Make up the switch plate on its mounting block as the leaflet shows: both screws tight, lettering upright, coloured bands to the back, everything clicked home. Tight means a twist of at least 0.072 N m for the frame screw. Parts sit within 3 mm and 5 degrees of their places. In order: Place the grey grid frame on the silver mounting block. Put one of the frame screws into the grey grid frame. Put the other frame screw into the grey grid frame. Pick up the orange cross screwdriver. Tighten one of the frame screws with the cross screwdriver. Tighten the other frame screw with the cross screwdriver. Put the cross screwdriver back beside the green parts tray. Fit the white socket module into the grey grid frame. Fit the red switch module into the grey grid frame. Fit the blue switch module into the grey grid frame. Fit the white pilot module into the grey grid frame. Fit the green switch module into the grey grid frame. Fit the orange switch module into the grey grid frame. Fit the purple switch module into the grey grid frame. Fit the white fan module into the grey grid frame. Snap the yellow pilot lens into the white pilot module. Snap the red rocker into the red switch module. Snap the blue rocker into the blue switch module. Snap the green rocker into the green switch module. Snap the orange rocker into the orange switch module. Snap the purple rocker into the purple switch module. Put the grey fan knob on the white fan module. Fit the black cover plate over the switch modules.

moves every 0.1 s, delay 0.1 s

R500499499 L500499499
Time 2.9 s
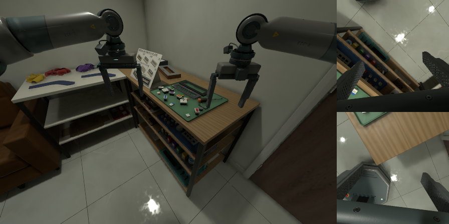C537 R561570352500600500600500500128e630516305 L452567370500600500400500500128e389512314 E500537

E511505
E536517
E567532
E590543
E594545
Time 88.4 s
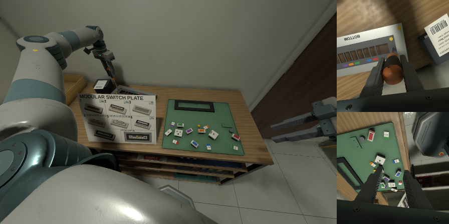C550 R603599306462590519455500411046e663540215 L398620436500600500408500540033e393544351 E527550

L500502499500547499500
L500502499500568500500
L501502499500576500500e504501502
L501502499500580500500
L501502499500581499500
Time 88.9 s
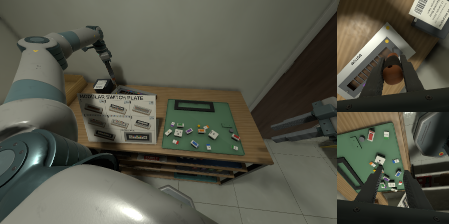C550 R603599306462590519455500411046e663539215 L398620437499600500453500588033e393545352 E527550

L500502499500581499500
L500502499500581499500
L501502498500581499500
L501502498500582499500
L501502498500582499500
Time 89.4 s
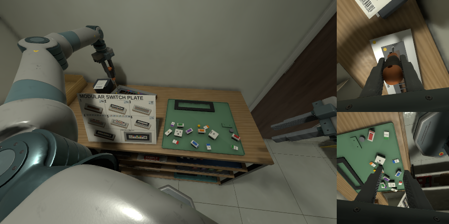C550 R603599306462590519455500411046e663539215 L398620437499600500554500584033e393545352 E527550

L501502499499582499500
L501502499499581499500e505502502
L501502498499581499500
L501502498500581499500
L501502498500581499500
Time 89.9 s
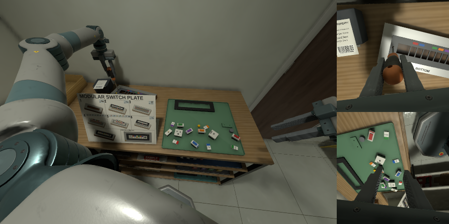C550 R603599306462590519455500411046e663539215 L398620437499600500600501492033e393546352 E527550

L501502498499581499500
L501502498499581499500
L501502498499582499500
L500502498499582499500e503501501
Re500500502 L500502497499582499500
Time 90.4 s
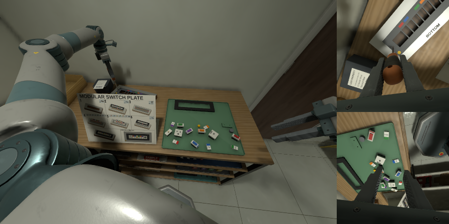C550 R603599306462590519455500411046e663539215 L398620437499600500541500409033e393547352 E527550

L500502497500581499500e501500501
L500502497500579499500
L500498498499560499500
L500494498499534500500
L501492498499495500500
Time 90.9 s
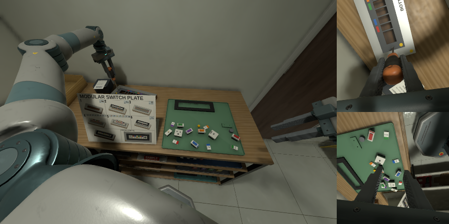C550 R603599306462590519455500411046e663540215 L398620436500600500445500417033e392547351 E527550

L501492498500462500500
L501494498500438500500
L500496498501426500500
L500498499501422500500
L500498499501421500500
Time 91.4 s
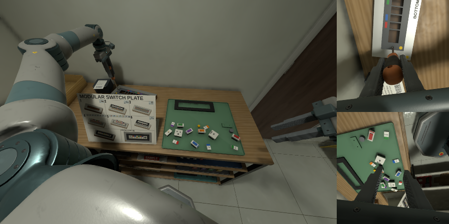C550 R602599305462590519455500411046e663540215 L398618436500600500512500401033e392546351 E527550

L500498499500420500500
L501498498500420500500e505497503
L501498498500420500500
L501498498500420500500
L500499498501420500500
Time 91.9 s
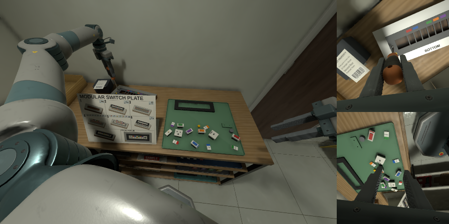C550 R602599305462590519455500411046e663540215 L398619436500600500593500463033e393546351 E527550

L500499499500420500500
L500499499500420500500
L500498498500420500500
L500498498500420501500e505497503
L500498498500420501500
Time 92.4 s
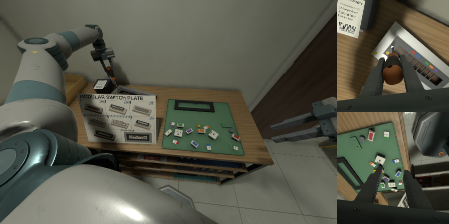C550 R602599305462590519455500411046e663540214 L398619436500600500584500555033e393546351 E527550

L500498498500420500500
L500498498500420500500
L500498498500420500500
L501498498500420500500
L501498498500420500500
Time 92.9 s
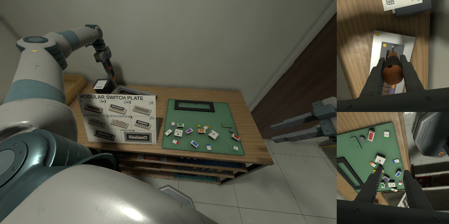C550 R603599305462590519455500411046e663540215 L398619436500600500492500600033e393545351 E527550

L501498498500420500500e505496503
L500499497500421500500
L501502498500439500500
L501506498500462500500
L501506498
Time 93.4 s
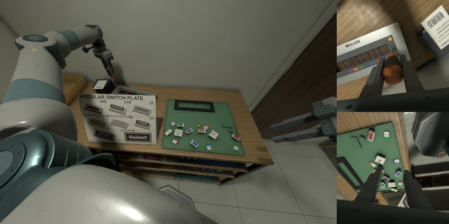C550 R602599305462590519455500411046e663540215 L398619436500600500413500549033e393544351 E527550

hold
hold
hold
hold
L500502499500524500500
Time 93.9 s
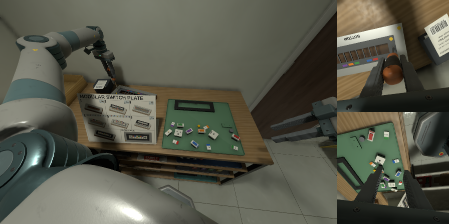C550 R603599306462590519455500411046e663540215 L398620436500600500408500540033e393544351 E527550

L500502499500548500500
L500502499500568499500
L500502499500577499500
L500502499500580499500
L501502499500581499500
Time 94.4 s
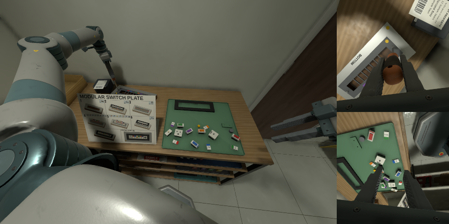C550 R603599306462590519455500411046e663540215 L398620437500600500453500588033e393545352 E527550

L501502499500581499500
L501502499500581499500
L501502498500581499500e502501501
L501502498500582499500
L501502498500582499500
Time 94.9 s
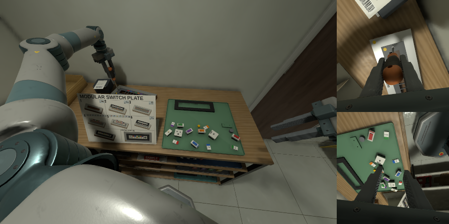C550 R603599306462590519455500411046e663540215 L398620437499600500563501578033e393546352 E527550

L501502498500582499500
L501502498500581499500
L501502498499581499500
L501502498499581499500
L501502498499582499500
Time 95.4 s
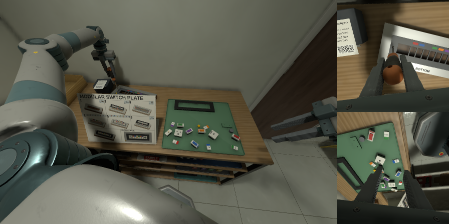C550 R603599306462590519455500411046e663540215 L398620437499600500598501482033e393546352 E527550

L501502498499582499500
L501502498499582499500e504501502
L500502498499581499500
L500502498499581499500
L500502498499581499500
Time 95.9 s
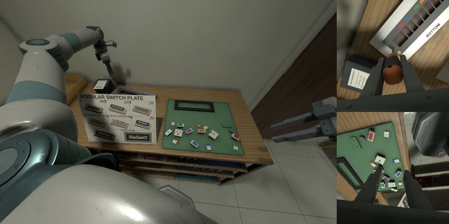C550 R603599306462590519455500411046e663540215 L398620437499600500531500405033e393547352 E527550

L500502498499582499500
L500502497500579499500
L501498497500560499500
L501493497500534499500
L500492498500496499500
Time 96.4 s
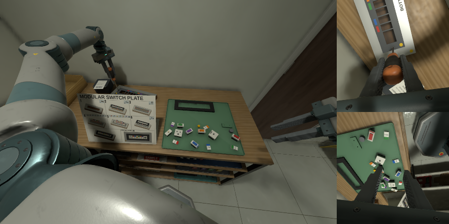C550 R603599306462590519455500411046e663540215 L398620436500600500448500415033e392547351 E527550

L501492498500462500500
L500494498500438500500e505496503
L501497498500426500500e505495503
L500498499500422500500
L500498499500421500500
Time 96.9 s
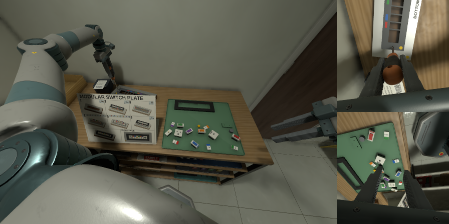C550 R602599305462590519455500411046e663540215 L398619436500600500502500400033e392546351 E527550

L500498499500420500500
L500498499500420500500
L501498498500420500500
L501499498500420500500
L501499498500420500500
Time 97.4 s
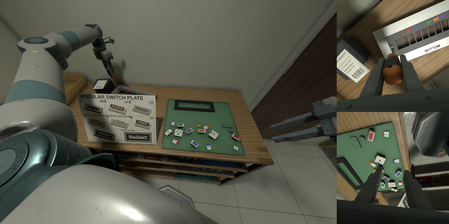C550 R603599305462590519455500411046e663540215 L398618436500600500588499453033e393545351 E527550

L500499498500420501500
L500498498500420501500
L500498498500420501500
L500498498500420500500e504496502
L500498498501420500500
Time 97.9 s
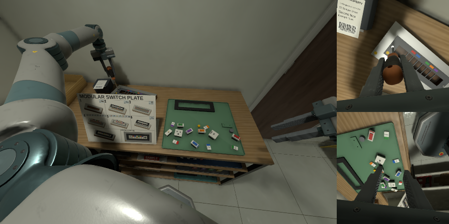C550 R603599305462590519455500411046e663540215 L398619436500600500584500555033e393545351 E527550

L500498498500420500500
L500498498500420500500
L500498498500420500500
L501499498500420500500
L501498498500420500500
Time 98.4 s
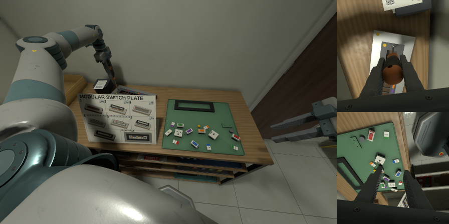C550 R602599305462590519455500411046e663540215 L398619436500600500493500600033e392545351 E527550

L501498498500419500500
L500498498500421500500
L500502498500439500500
L500506498500462500500e506501505
L501507498
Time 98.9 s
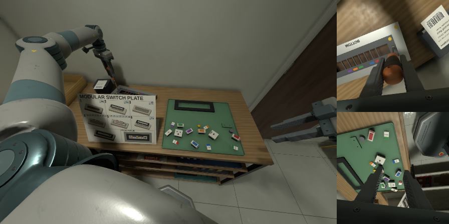C550 R602599305462590519455500411046e663540215 L398619436500600500413500549033e392545351 E527550

hold
hold
hold
hold
L500502499499524499500
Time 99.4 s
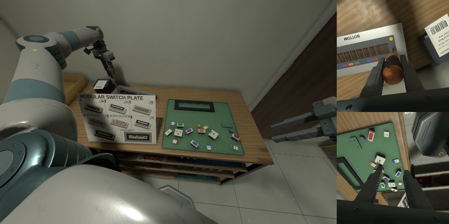C550 R603599306462590519455500411046e663540215 L398620436500600500408499540033e393544351 E527550

L500502499500548499500
L500502498500568500500
L500502498500577500500
L500502498500580499500
L500502499500581499500
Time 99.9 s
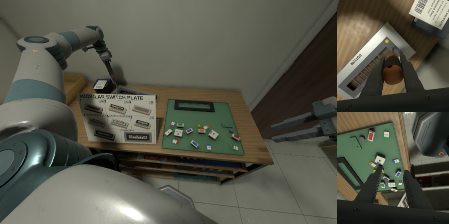C550 R603599306462590519455500411046e663540215 L398620436499600500453500588033e393545351 E527550

L500502499500581499500
L501502499500581499500e504502503
L501502499500582499500
L501502499500582499500
L501502499500582499500
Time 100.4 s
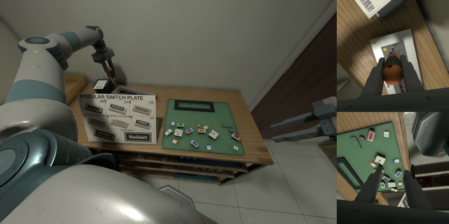C550 R603599306462590519455500411046e663540215 L397620437499600500555500584033e393545352 E527550

L501502499500581499500
L501502498500581499500
L501502498500581499500
L501502498500582499500
L501502498500582499500e503500503
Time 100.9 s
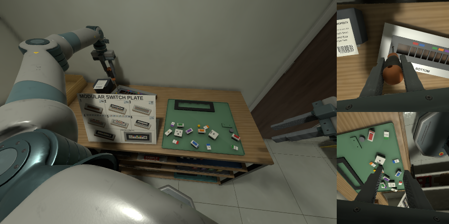C550 R603599306462590519455500411046e663540215 L398620437499600500598501482033e393547352 E527550

L501502498499582499500
L501502498499581499500
L501502498499581499500
L501502498499581499500
L501502497499582499500
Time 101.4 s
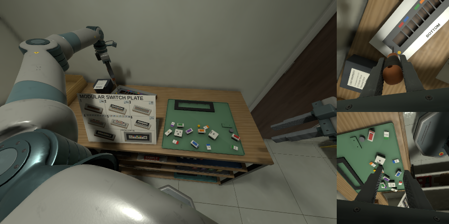C550 R603599306462590519455500411046e663540215 L398620437499600500541500409033e393546352 E527550

L501502497500582499500
L500502497500579499500
L500498498499560499500
L500494498499534499500
L501492498499496499500
